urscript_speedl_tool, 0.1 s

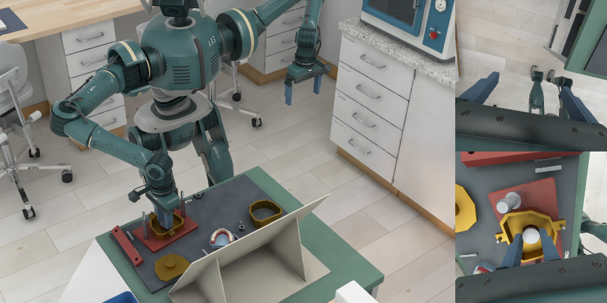R -196 1242 1295, 0 100 0, -65 0 76, 31. L 239 1060 1698, 0 100 0, -82 0 -57, 110. Base. Camera 1297, -1 61 80, 100 1 0

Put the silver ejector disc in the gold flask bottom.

speedl(in_tool([0.000, 0.000, 0.016, 0.00, 0.00, 0.00]), a=5) # right
rq_move(195) # right
speedl(in_tool([0.000, 0.000, 0.000, 0.00, 0.00, 0.00]), a=5) # left
rq_move(0) # left
set_base([0.000, 0.000, 0.00])
